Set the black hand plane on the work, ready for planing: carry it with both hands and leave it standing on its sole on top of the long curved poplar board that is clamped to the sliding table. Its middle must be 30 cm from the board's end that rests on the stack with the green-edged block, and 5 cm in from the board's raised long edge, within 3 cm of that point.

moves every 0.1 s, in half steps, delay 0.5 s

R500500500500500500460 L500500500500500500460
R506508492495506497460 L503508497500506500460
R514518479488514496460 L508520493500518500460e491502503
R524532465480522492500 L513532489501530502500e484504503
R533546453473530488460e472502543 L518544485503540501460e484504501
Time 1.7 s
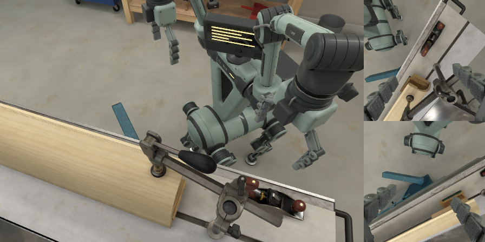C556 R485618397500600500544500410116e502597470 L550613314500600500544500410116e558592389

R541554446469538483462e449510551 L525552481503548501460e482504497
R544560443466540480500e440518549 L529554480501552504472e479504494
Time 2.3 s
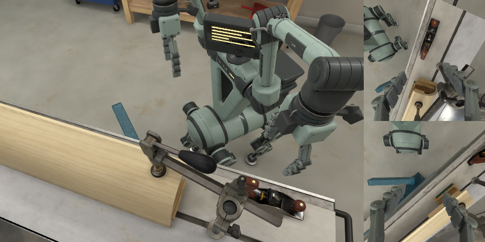C556 R493630385507597476516475404063e496598479 L555624310498600502509502400069e555593389

R556564446467536463500e497502518 L540550482499556503500e481510475
R554562448468532460500e502500506 L539550483499556504500e482510472
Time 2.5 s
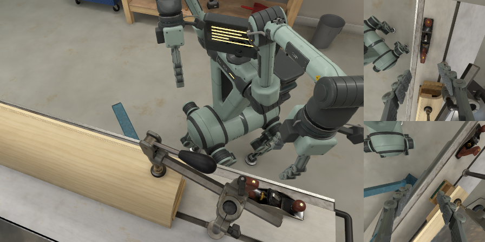C556 R499638378511592462498462408061e490600484 L559631308497600503488503401057e553594388

R557562449469530458500 L539548485499556504500e484510470
R556562448470528455500 L542548486499556504500e490508470
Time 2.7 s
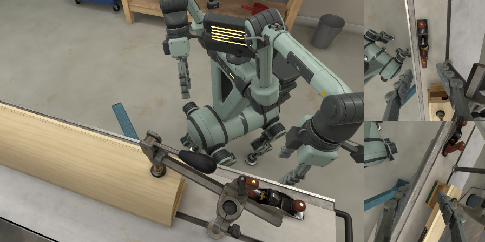C556 R504643374514586452484454413061e488601487 L562635307496600504472502404057e551595386

R555560450472526453500 L542550488497558505500e497508472
R555556450472524453500 L538550487497558505500e496510468
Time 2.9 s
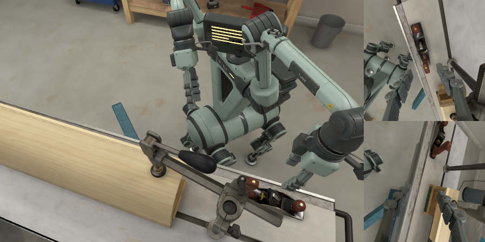C556 R511652366519575436462446425061e488601489 L568642304495600504447501415057e549596383

R555554450472520453500 L539548489497556505500e500508468
R553552449473516450500 L539550491497556505500e507506470
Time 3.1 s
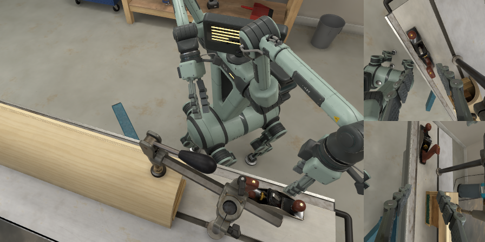C556 R518658360523564426445446436061e489600488 L572647302494600506431500428057e547597379

R551548451474514447500e436578391 L535552492498556507500e506508468
R551544451474510447500e430604384 L532550494498556507500e507508470
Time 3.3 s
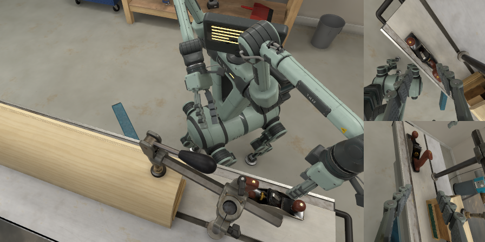C556 R524665355526551418430451448061e489600483 L577653301493600506416497445057e547598376

R546538453475508451500e438618390 L530548496497552505500e506508473
R541530457479504456500 L527544497497546505500e505506477
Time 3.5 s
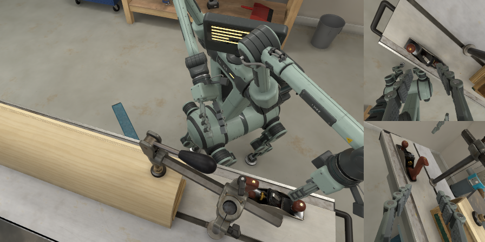C556 R530671349527537411418460458061e488602475 L581659300492599507407495464057e547598372

R531522467482502466500 L519534500497536505500e499508479
R522516476488500477500 L513526500497526503500e499508484
